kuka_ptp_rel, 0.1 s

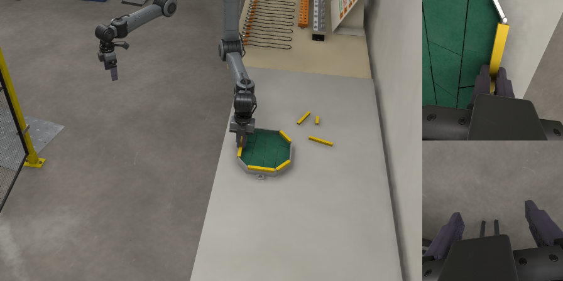R joints 13 -4 -17 79 -1 -92 18, 491 -100 59, 0 0 -100, 0 -100 0, 94. L joints 1 0 72 92 -16 -92 -4, 183 615 43, 0 0 -100, 79 -61 0, 12. Torso joints 603. Base. Camera 950 1812 1301, -35 -67 -66, -89 46 1

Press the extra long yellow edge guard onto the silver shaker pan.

L: PTP_REL {A1 0.02, A2 -0.01, A3 0.02, A4 0.08, A5 -0.01, A6 -0.08, A7 -0.02}
L: GRIP(28.9)
